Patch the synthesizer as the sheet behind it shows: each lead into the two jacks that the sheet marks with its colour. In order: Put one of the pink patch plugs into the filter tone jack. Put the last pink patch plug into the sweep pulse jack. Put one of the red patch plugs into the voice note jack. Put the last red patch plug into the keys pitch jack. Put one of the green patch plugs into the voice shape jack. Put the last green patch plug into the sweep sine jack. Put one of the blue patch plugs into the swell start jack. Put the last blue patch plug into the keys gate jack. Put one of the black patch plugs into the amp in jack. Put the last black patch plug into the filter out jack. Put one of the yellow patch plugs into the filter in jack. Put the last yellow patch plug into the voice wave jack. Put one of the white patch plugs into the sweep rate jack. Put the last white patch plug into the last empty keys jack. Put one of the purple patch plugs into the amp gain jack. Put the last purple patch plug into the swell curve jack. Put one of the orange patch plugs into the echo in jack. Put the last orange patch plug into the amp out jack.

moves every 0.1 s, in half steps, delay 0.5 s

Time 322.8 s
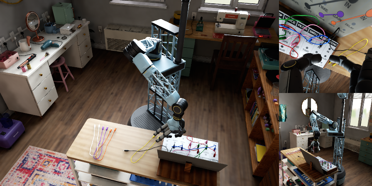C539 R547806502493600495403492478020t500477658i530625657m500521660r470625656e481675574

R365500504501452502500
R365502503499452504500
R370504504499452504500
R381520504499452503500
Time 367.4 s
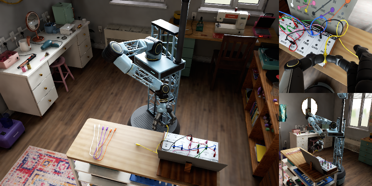C539 R543814532511574434401500484003t500485658i530595676m500511660r470595676e447688588

R508516499449502493500
R508522499448502491500
R504536501455502493500
R502548499464502494500
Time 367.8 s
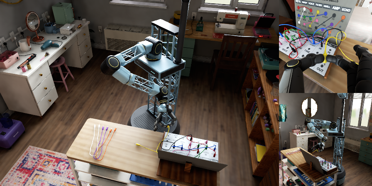C539 R546815532514547413401500485003t500485658i530595676m500511660r470595676e441714587

R500552500478500497500
R498550501489500500500
R498536501
R500522500
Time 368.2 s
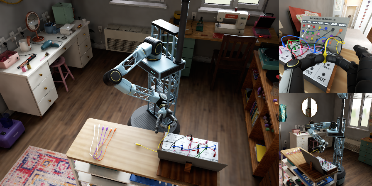C539 R548819531515510402401500485003t500485658i530595676m500511660r470595676e444746586

R500510500
hold
R500500500
hold
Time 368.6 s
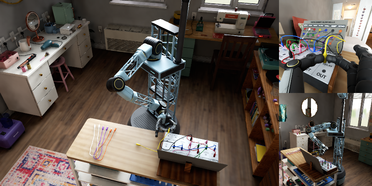C539 R548828531515499401401500485003t500485658i530595676m500511660r470595676e447756586

hold
hold
hold
R499504503
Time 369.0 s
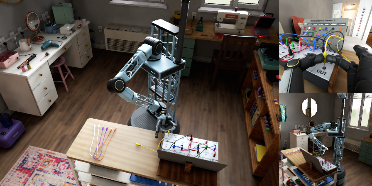C539 R548830531515499401401500485003t500485658i530595676m500511660r470595676e448759586

R499508504502500499500
R500510506
R500510506
R501510502
R501506496
R500504494
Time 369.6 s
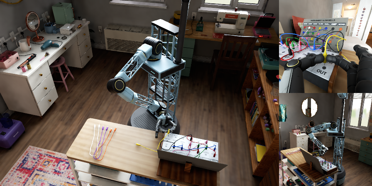C539 R548831532515500401401500485003t500485658i530595676m500511660r470595676e448759586

R500504494
R501504496
hold
R501502502
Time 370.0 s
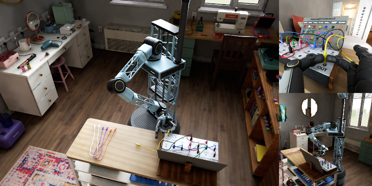C539 R548833532515500401401501485003t500485658i530595676m500511660r470595676e449761586

R499504503
R499506503
R499508503
R501510502
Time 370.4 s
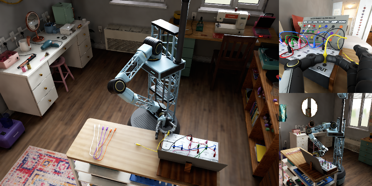C539 R548834531515500401401500485003t500485658i530595676m500511660r470595676e449761586

hold
R499506503
hold
hold
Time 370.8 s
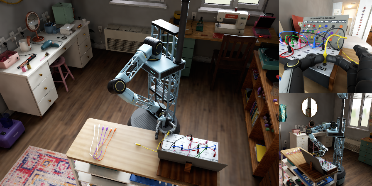C539 R548834531515500401401501485003t500485658i530595676m500511661r470595676e449761586

R499502503
hold
hold
hold
R498502501t500512493m500478484
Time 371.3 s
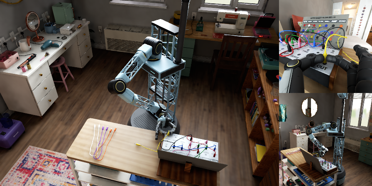C539 R548835531515500401401501485003t500485658i530595676m500511661r470595676e449762586

Rt500504498m500492496
Rt500499500m500500501
Rm500501500
Rt500499500
R500500500m500501499
Rt500497500m500504500
Rt500492500i500510495m500508500r500510495
